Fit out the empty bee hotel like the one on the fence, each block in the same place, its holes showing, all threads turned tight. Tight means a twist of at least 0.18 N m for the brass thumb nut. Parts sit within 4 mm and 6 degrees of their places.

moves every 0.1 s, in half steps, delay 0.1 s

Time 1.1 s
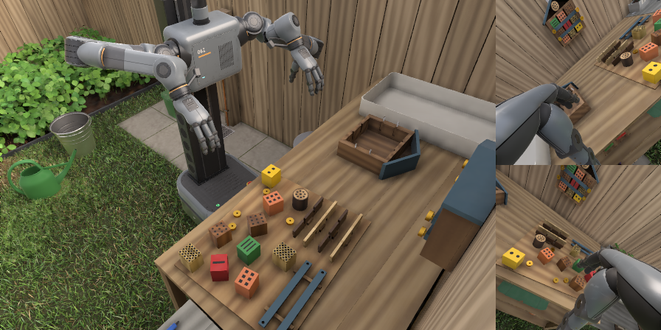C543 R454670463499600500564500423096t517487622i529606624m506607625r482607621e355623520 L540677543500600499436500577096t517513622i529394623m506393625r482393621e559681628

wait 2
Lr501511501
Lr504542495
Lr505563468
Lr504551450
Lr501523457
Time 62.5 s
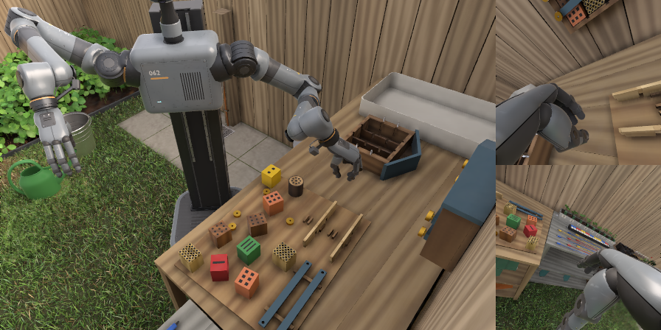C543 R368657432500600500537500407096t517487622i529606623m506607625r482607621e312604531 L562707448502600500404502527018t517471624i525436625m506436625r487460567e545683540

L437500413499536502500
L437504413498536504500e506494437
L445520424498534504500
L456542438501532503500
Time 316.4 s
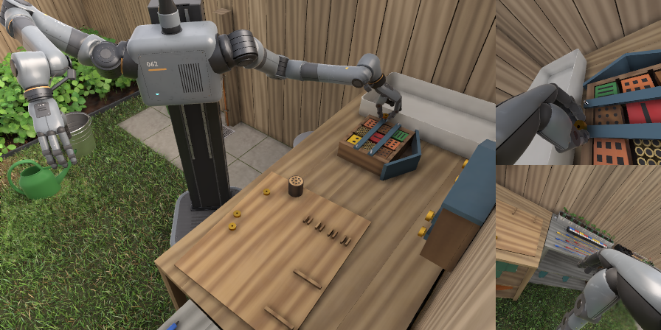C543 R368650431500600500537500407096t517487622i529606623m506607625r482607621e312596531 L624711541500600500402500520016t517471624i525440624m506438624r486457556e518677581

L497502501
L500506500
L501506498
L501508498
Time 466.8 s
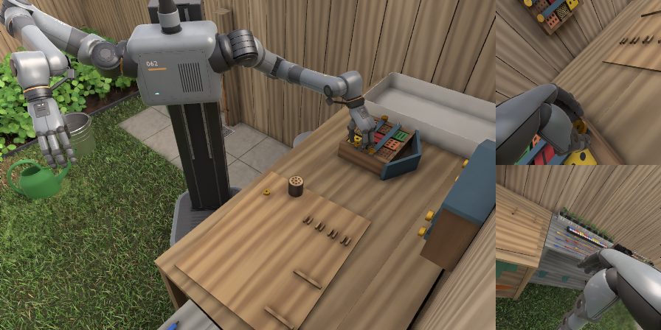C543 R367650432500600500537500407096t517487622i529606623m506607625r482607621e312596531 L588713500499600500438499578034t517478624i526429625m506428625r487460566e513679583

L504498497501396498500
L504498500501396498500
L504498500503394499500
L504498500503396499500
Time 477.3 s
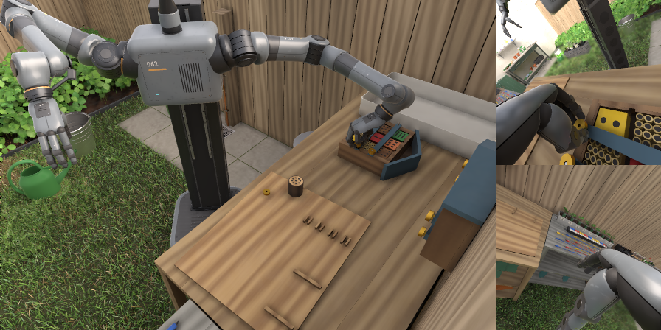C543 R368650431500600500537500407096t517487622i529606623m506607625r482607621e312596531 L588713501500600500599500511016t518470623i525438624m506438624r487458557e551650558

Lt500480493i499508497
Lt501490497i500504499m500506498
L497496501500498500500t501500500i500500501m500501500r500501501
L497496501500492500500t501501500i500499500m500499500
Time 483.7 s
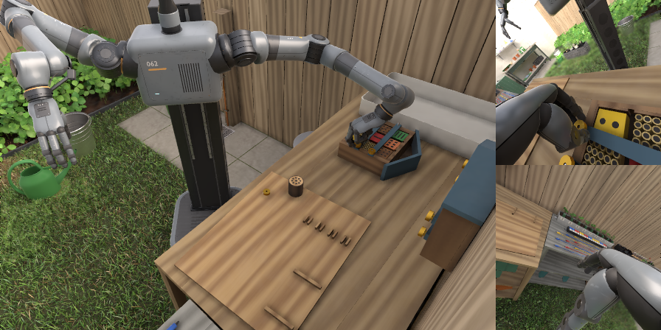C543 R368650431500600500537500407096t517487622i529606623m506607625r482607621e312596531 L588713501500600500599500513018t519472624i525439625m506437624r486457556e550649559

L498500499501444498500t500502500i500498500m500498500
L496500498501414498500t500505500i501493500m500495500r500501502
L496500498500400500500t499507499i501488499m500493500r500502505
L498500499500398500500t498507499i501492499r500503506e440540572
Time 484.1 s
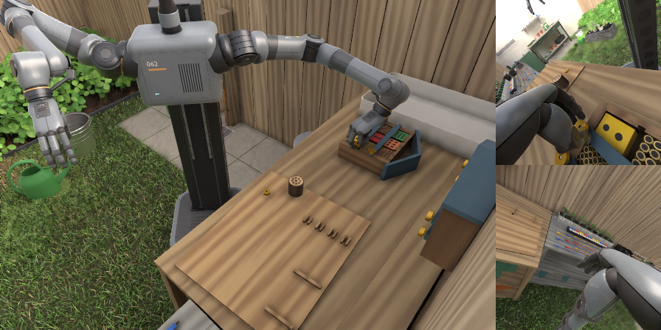C543 R368650431500600500537500407096t517487622i529606623m506607625r482607621e312596531 L587713500501600500582499557027t519476624i525434625m506433624r486457557e544653571

L499500497500396500500t498501500r500502507e424562567
L500500496500396500500i500501500r500501505e418570554
L500502496500396500500i500501500r500500504e413572540
L500502496500396500500t500498500e417564529
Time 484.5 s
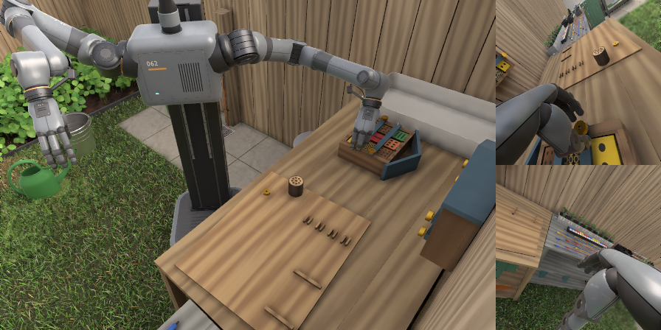C543 R368650432500600500537500407096t517487622i529606623m506607625r482607621e312596531 L588713500500600501528499596035t517480624i526428624m506429624r487460565e532663580

L500500496500398500500t500499500e428550521
L502500496500400500500
L502502496501400498500e447554488
L502502496503398499500
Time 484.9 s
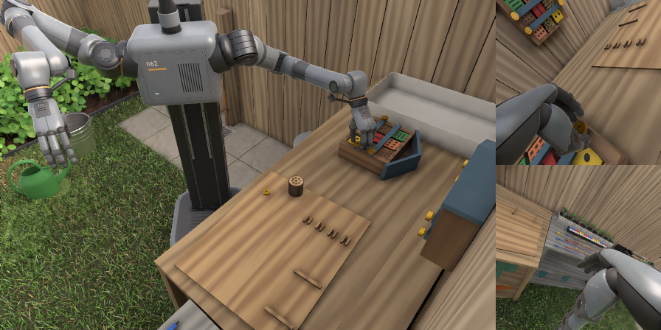C543 R368650432500600500537500407096t517487622i529606623m506607625r482607621e312596531 L588713500500600500446500584033t517478624i526429624m506429624r487460567e514677584

R500500500 L502500496502396501500
L504500497501396498500
L504500497503396499500
L503500499504396502500
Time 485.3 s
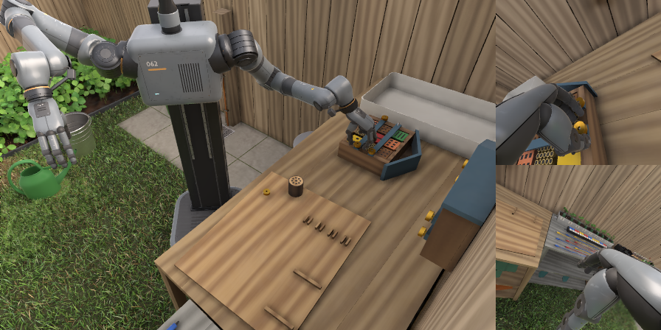C543 R368650432500600500537500407096t517487622i529606623m506607625r482607621e312596531 L588713500500600499403500523033t517478624i526429624m506429624r487460567e509691571

L503502499504394502500
L503502499504404500500
L501500498504440500500
hold
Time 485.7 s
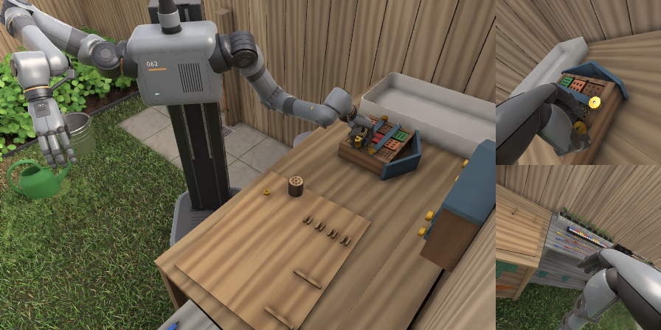C543 R368650431500600500537500407096t517487622i529606623m506607625r482607621e312596531 L589713500500600499412500453033t517478624i526429624m506429624r487460567e512698552

L499500502502496501500
hold
Lt500497500i500502500m500502500
L497502501t500495500i500504500m500505500
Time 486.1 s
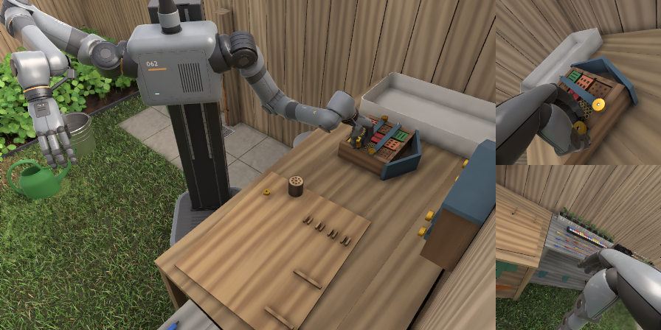C543 R368650432500600500537500407096t517487622i529606623m506607625r482607621e312596531 L588713500500600500414500449033t517478624i526429624m506429624r487460567e513699551

L494502503t500495500i500504500
L495502506500502500500t500495500i500504500m500505500
Lt500496500i500504500m500505500
Lt500496500i500504500m500505500
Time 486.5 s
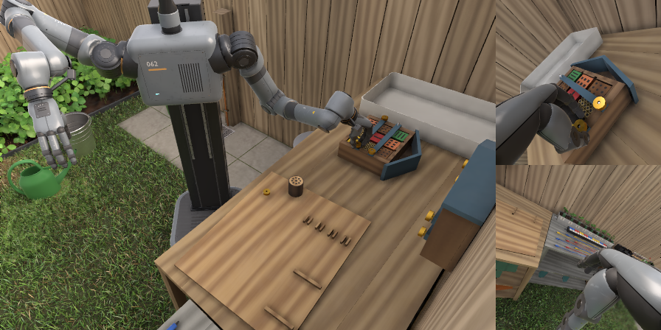C543 R368650432500600500537500407096t517487622i529606623m506607625r482607621e312596531 L588714501500600500413500450022t517473624i525433624m506435624r487460567e512699552

L501500498500502500500t500501500i500504500m500505500
L499500497500512500500i500502500m500499500
L498500499500526500500t501489497i500503499m500504498r500500499
L498502499500556500500t502479494i499508498m500509496r500500497e489480560
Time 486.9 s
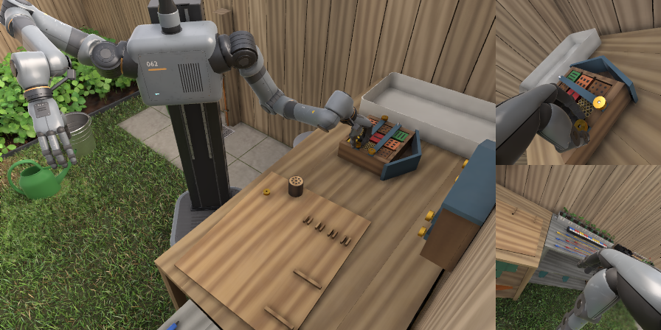C543 R368650432500600500537500407096t517487622i529606623m506607625r482607621e312596531 L588714501500600500410500456020t517473624i525436625m506436625r487460567e511698555

L497502496500586500500t502476492i499510496m500511495
L497500496498600499500m500512495r500500497
L497502496498602499500t503476491i499511496m500513494r500500497e493446591
L497502496498602499500r500500497
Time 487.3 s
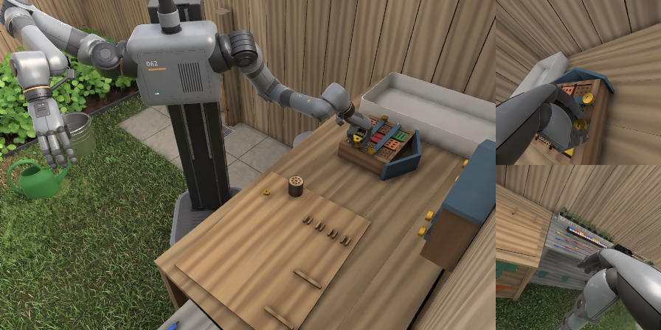C543 R368650432500600500537500407096t517487622i529606623m506607625r482607621e312596531 L587714501500600501401500517016t517469623i525437624m506437624r487460563e508689574

R499500497 L496502495497602501500r500500497
L496502495497604501500m500513495r500500497
L495502497497604501500
L495500497499604502500r500499498e550456504
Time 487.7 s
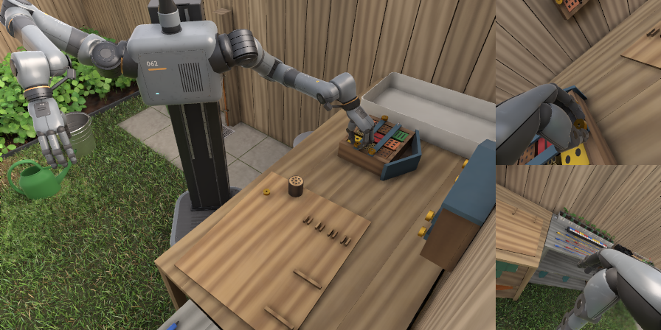C543 R368650432500600500538500407096t517487622i529606623m506607625r482607621e312596531 L588713501501600501441500581016t516469623i525438624m506437624r487460559e515673586

L495500497499602502500e552488473
L496500495497604501500
L495500497499604502500r500499499
L496500498499604502500
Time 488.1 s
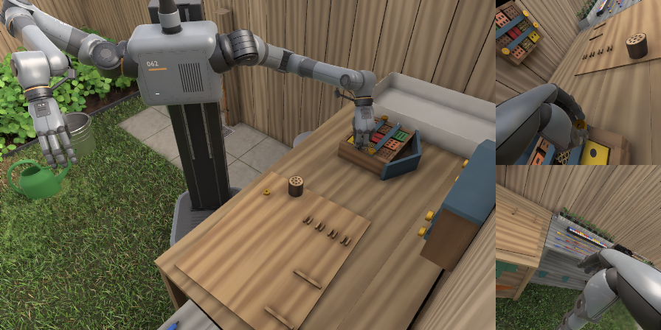C543 R368650432500600500537500407096t517487622i529606623m506607625r482607621e312596531 L588714501501600500503500600016t516470623i525439624m506438624r487459558e524670582

L496498498499604502500
L497498501499604502500e570462435
L497498501502604501500e566452435
R498502499 L499498502502602501500e563432436
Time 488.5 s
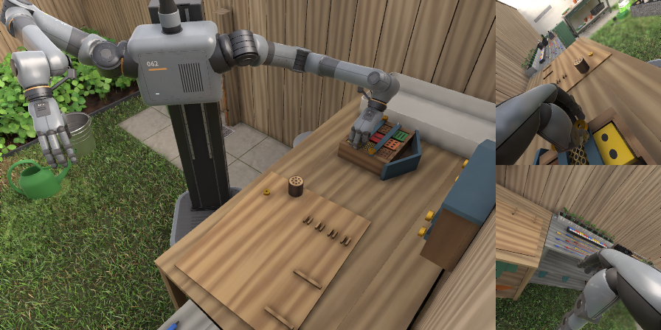C543 R368650432500600500537500407096t517487622i529606623m506607625r482607621e312596531 L588714501500600499578500562016t517470623i525438624m506438624r487458557e543661566

L498498504502596501500e556420441
L498498504502560501500e533442463
L498498504502522501500
hold
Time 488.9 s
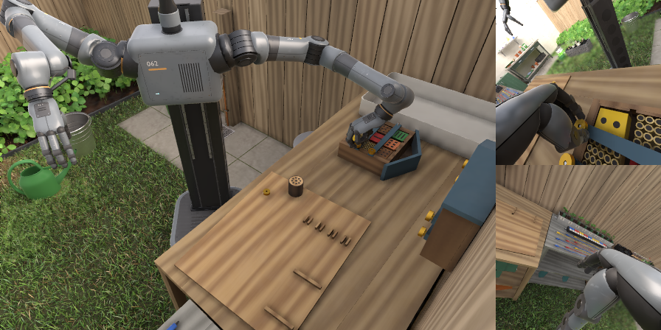C543 R368650431500600500537500407096t517487622i529606623m506607625r482607621e312596531 L588714501500600500599500512016t518470623i525438624m506438624r487458557e551649558

hold
L496496503t501480494i499507498m500508496r500499500
L496496503502496501500t500493499i500502500m500503499r500499500
L496496503502488501500t500501500i500499500m500499500r500501500
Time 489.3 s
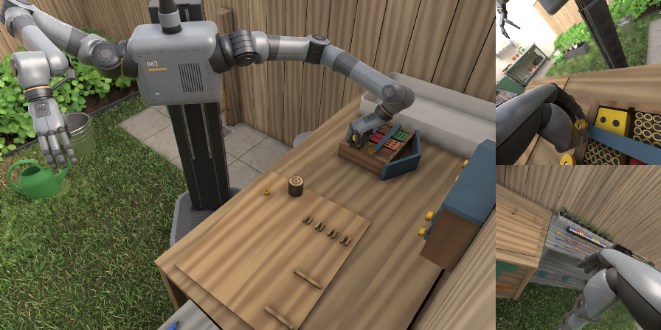C543 R368650431500600500537500407096t517487622i529606623m506607625r482607621e312596531 L588714501500600500599500511016t517471623i525438624m506438624r486457557e551649559

L496498503500474500500t500501500m500499500r500501500
L497500501500444500500t500501499i500498499m500499499
L496500500502414501500t501501500i500497500m500498500
L496500500502400501500t501504499i501494500m500493500r500500501
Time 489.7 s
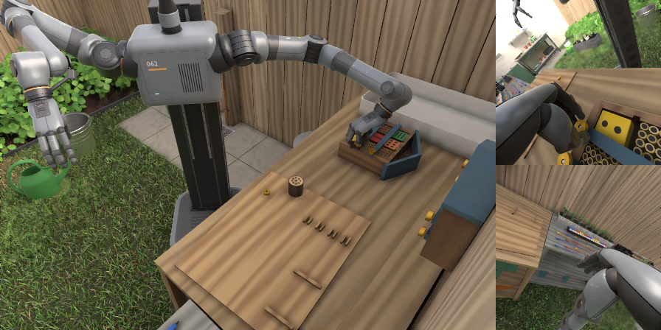C543 R368650431500600500537500407096t517487622i529606623m506607625r482607621e312596531 L588713501500600500591500541022t517474624i525436624m506436624r487458557e546652567

L498500499500396500500t501504500i501494501m500493501r500501505e440534575
L499500497501396498500m500495500r500501505e426556567
L498500495500396500500t499501500i500497500r500501506e417576551
L501500494500396500500m500499500r500501505e415570541
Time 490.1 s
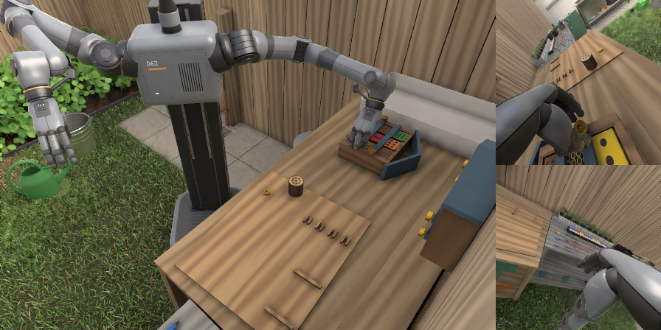C543 R368650432500600500537500407096t517487622i529606623m506607625r482607621e312596531 L587713501500600501537499593032t518478624i526430625m506429625r487459562e531663580

L501500494500396500500i500499500e418566527
L502500496501398498500r500500502e425556517
L501502498501400498500
L502500496500400500500r500500501e446554487
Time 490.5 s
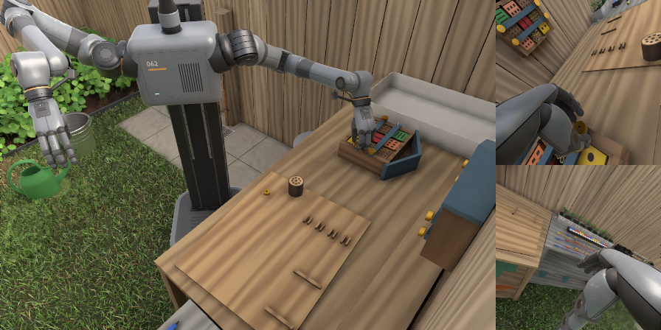C543 R368650432500600500537500407096t517487622i529606623m506607625r482607621e312596531 L588713500500600500462499592033t517478623i526428624m506429625r487460566e516674585

L504500497500398500500
L504500497503396499500
L504500497503396499500
L504500497503396499500
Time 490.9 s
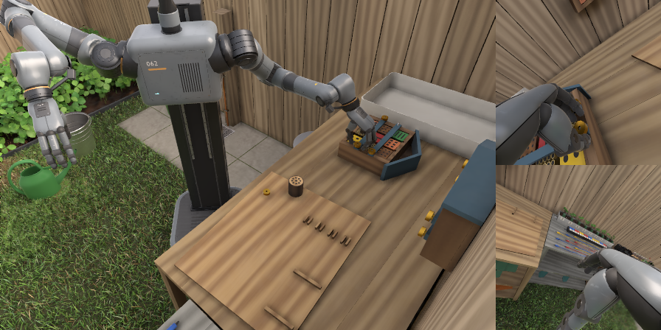C543 R368650432500600500537500407096t517487622i529606623m506607625r482607621e312596531 L588713500499600500409500541033t517478623i526428625m506429625r487460567e509688574

L503502499503396499500
L504502500503396499500
L503500499504404502500
L501498498504440502500
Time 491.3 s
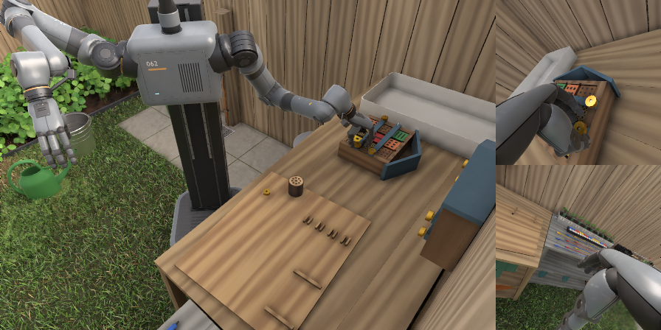C543 R368650432500600500537500407096t517487622i529606623m506607625r482607621e312596531 L589713500500600499406500466033t517478623i526428625m506429625r487460567e511698554

L500498500503478499500
L499500502503496499500
hold
Lt500498500i500502500m500503500
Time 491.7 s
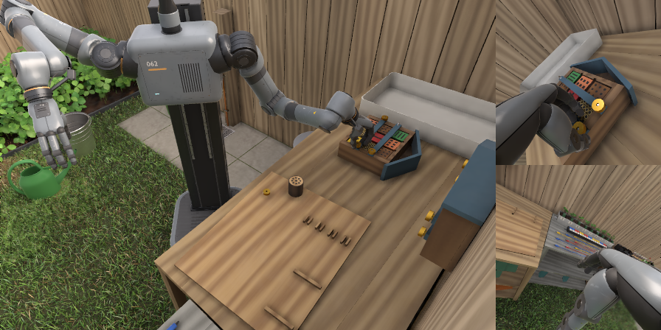C543 R368650432500600500537500407096t517487622i529606623m506607625r482607621e312596531 L588713500500600500414500449033t517478623i526428625m506429625r487460567e512699550

L496502503t500496500i500504500m500506500
L493504505i500504500
Lt500496500i500505500m500506500
L496500503500502500500t500497500i500505500m500506500
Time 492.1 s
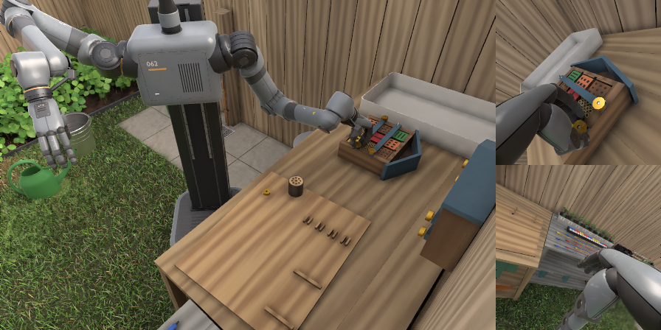C543 R368650431500600500537500407096t517487622i529606623m506607625r482607621e312596531 L588714501500600500414500450025t517474623i525432625m506434625r487460567e511699551

Lt500497500i500505500m500506499
L500500500500502500500t500501500i500505500m500501499
L500500500500510500500t500496499i500502499m500504498
L498500499500524500500t501486496i500505498m500508497r500499498
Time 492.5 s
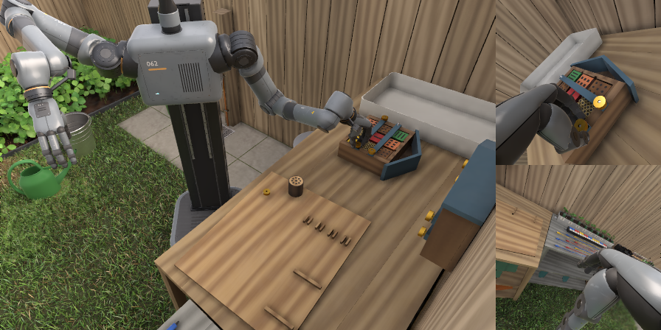C543 R368650432500600500537500407096t517487622i529606623m506607625r482607621e312596531 L588714501500600500413500451020t517473623i525436625m506437625r487460567e511699552

L497500496500556500500t502481495i499507497m500510496r500500497e491480561
L497502496499588502500t501483495r500500497
L497500496499602502500m500510496r500500497
R500500500 L496500498498602499500t502483495i499509498r500500497e493448591
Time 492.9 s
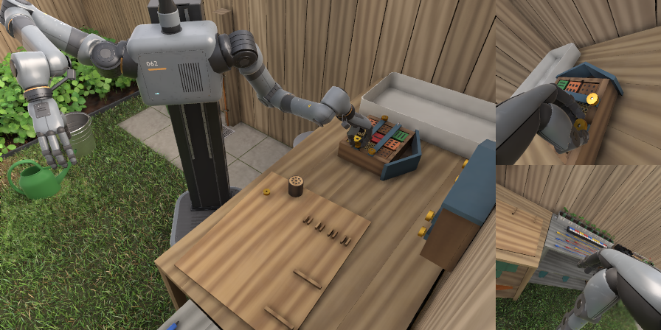C543 R368650432500600500537500407096t517487622i529606623m506607625r482607621e312596531 L587714501499600501400499498017t517471623i525437624m506438625r487460564e508692568

L496502495498602499500t502481494i499510497m500512495r500500497
L495502497497602501500t502478493i499511497m500513495r500500497
L495502497497604501500t503477492i499511496m500514494
R498500499 L494502499497602501500r500499497
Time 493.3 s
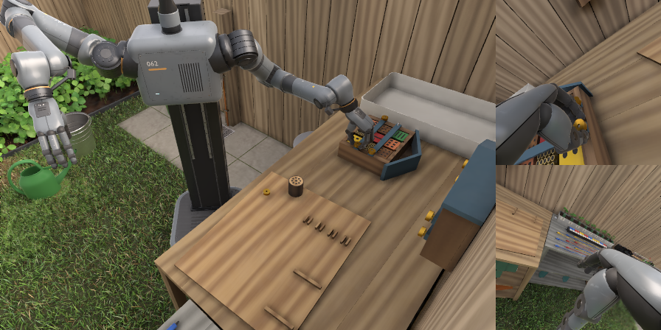C543 R368650432500600500537500407096t517487622i529606623m506607625r482607621e312596531 L588714501500600501427500568016t516471623i525438624m506437625r487460560e512678584

L496502500499602502500i499509497
L496502500499604502500e564454491
L497500501499604502500t503477492r500499499
R501500498 L497500501499604502500
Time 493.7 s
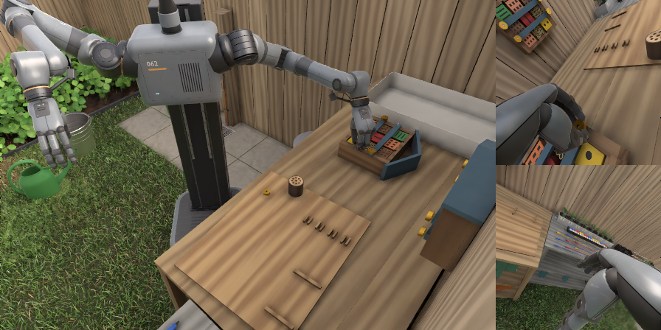C543 R367650432500600500537500407096t517487622i529606623m506607625r482607621e312596532 L587714501501600501484499599016t517471623i525439624m506438625r487459557e522668585

L499498502499602502500
R501500498 L499498502499604502500
L500498500499604502500
L500498500500604500500
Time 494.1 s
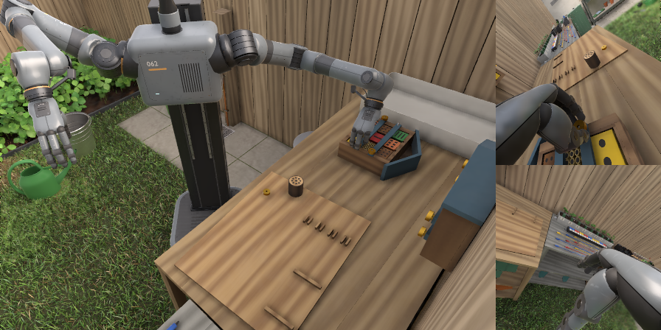C543 R368650432500600500537500407096t517487622i529606623m506607625r482607621e312596531 L587714501500600500565500576016t517471623i525439624m506438624r487458557e540663570

L500498500500604500500e559442434
L501498503500596500500e557414444
L501498503502558501500e536436462
L499498502502522501500
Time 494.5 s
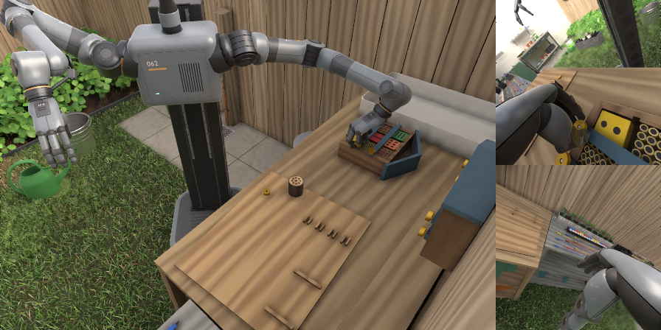C543 R368650432500600500537500407096t517487622i529606623m506607625r482607621e312596531 L588714501500600499599500515016t518471623i525439624m506438625r487458557e550650559

Lt500479493i500507498m500511496r500499499
Lt499482494i500505498m500509496
Lt500486496i500504499m500508497
L498496499500498500500t501495499i500502500m500503499r500501501
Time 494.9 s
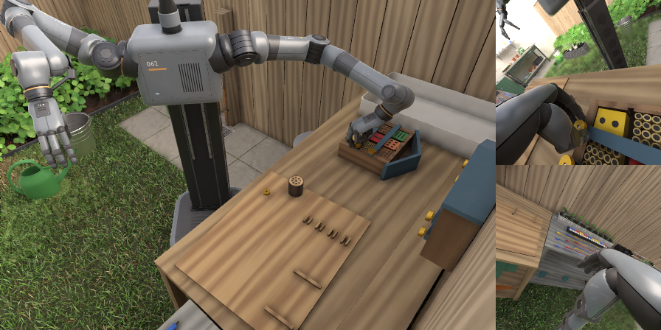C543 R368650432500600500537500407096t517487622i529606623m506607625r482607621e312596531 L588714501500600500599500511016t517471623i525439624m506438625r486457556e551649558

L498496499500496500500t501500500i500499500m500500499
L497496501501488498500t501501500m500499500
L497498501501474498500t501501500i500498500m500499500
L498500499500444500500t500502500i500497500m500498500
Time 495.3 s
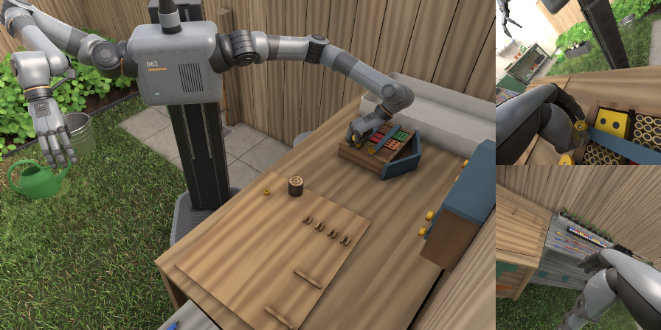C543 R368650431500600500537500407096t517487622i529606623m506607625r482607621e312596531 L588713501500600500598500517020t518473623i525438624m506436625r487458557e550650561

L498500499500414500500t500505499i501494500m500493499r500500501e467512562
L498502499500400500500t499506499i501493500m500493499r500501505
R499500502 L499500497500398500500t499504500r500501505e440542572
L497500496500396500500t499501500r500501506e424566567
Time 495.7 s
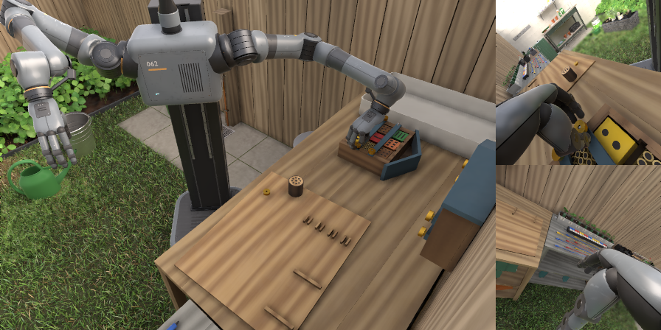C543 R368650432500600500537500407096t517487622i529606623m506607625r482607621e312596531 L588713501500600500569499572032t517479623i526431624m506430624r487459560e540655575

L498500495500396500500t500499501i500498501r500501505e415574555
L500500496500396500500e413572540
R498500499 L501500494500396500500i500499500r500500502e418566527
L500500496501400498500r500500501
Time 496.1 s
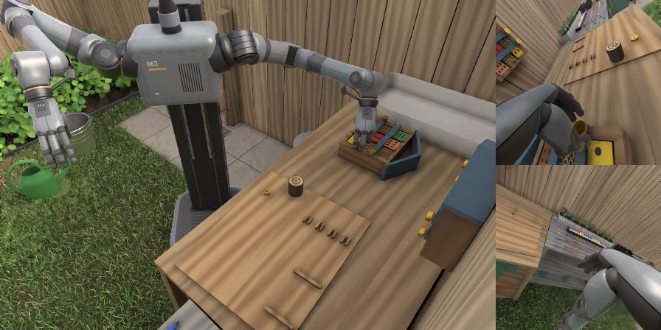C543 R368650432500600500537500407096t517487622i529606623m506607625r482607621e312596531 L588713501500600501498499600033t517478624i526428625m506429624r487460566e523670584

L500500496501400498500e437544508
L504500497501400498500
L504502497500398500500e453568464
L504502497500396500500
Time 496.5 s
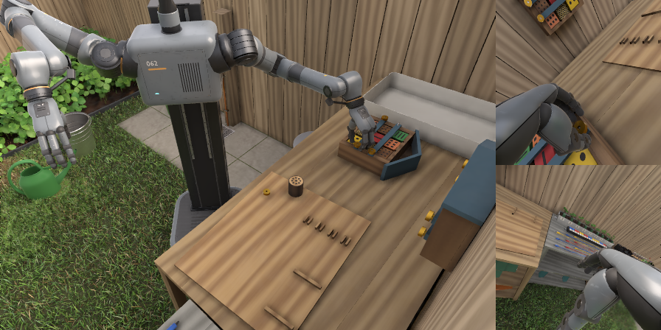C543 R367650432500600500537500407096t517487622i529606623m506607625r482607621e312596531 L588713500500600500431500572033t517478624i526428624m506429624r487460566e511681582

R503500499 L504500497503396499500
L504500497503396499500
L504500497503396499500
R500500500 L503500499504396500500
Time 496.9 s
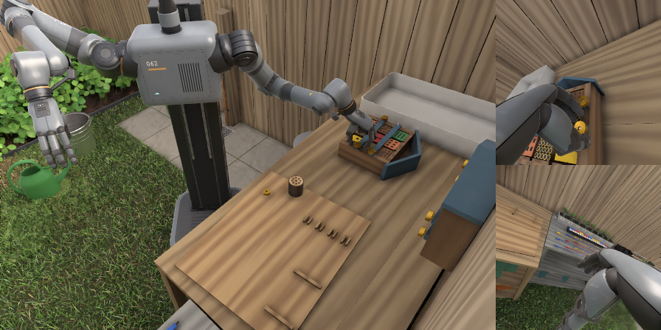C543 R368650432500600500537500407096t517487622i529606623m506607625r482607621e312596531 L588713500500600499400500503033t517478624i526428624m506429624r487460566e509694565

L503500499504404502500e525532400
L501500498504440502500
hold
hold
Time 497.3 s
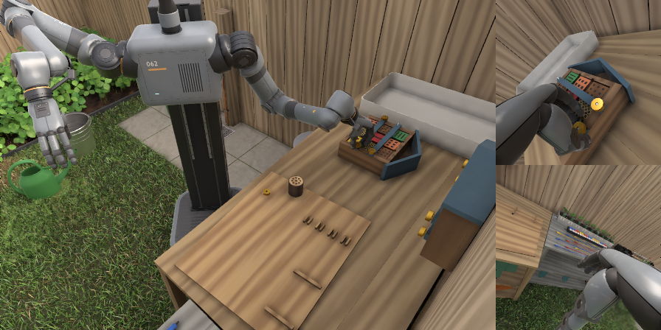C543 R368650431500600500537500407096t517487622i529606623m506607625r482607621e312596531 L589713500500600499413499451033t517478624i526428624m506429624r487460566e512698552

L499500502501500498500
hold
hold
L497502501t500497500i500502500m500502500
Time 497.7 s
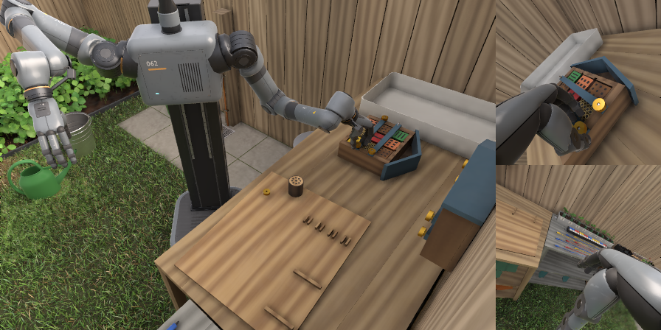C543 R368650432500600500537500407096t517487622i529606623m506607625r482607621e312596531 L588713500501600500414500449033t517478624i526428624m506429624r487460566e512698551

L494502503t500494500i500504500m500504500
L494502503499502502500i500504500m500504500
Lt500495500i500504500m500504500
Lt500496500i500504500m500504500
